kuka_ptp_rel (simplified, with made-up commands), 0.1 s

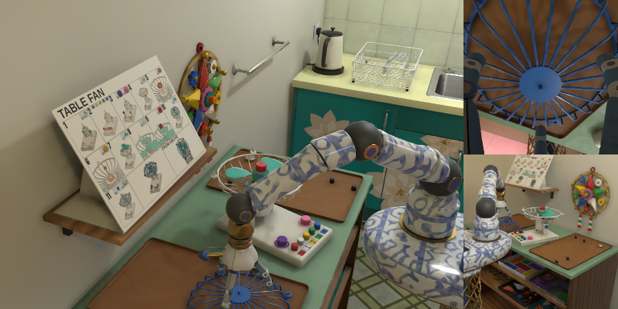R joints -51 55 -10 68 9 58 129, 474 418 76, 0 0 -100, 1 -100 0, 142, tips 0 -82 147, 71 41 146, -71 41 146. Torso joints 542. Base. Camera 96 1341 1007, 35 -81 -47, -91 -41 2

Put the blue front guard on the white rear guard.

PTP_REL {A1 0.02, A2 0.62, A3 0.06, A4 0.22, A5 0.10, A6 -0.84, A7 -0.07}
